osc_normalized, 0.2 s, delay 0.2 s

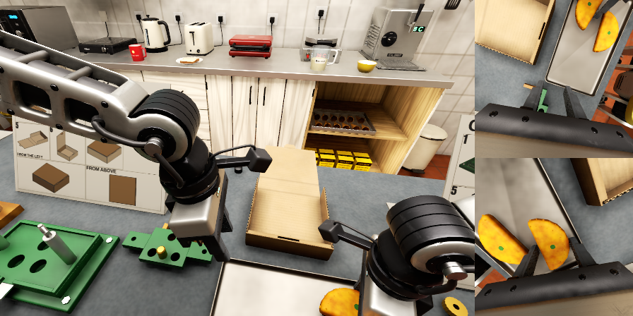R 275 -174 21, 0 0 -100, 92 -38 0, 61. L 320 50 113, 1 -25 -97, -100 -3 0, 40. Base. Camera 126 9 427, 79 8 -61, 10 -99 0

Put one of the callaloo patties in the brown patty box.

[0.000, 0.000, 0.000, 0.000, 0.000, 0.000, -0.12, -0.027, 0.018, 0.006, -0.008, -0.004, 0.019, -0.09, 0.000, 0.000, 0.000]
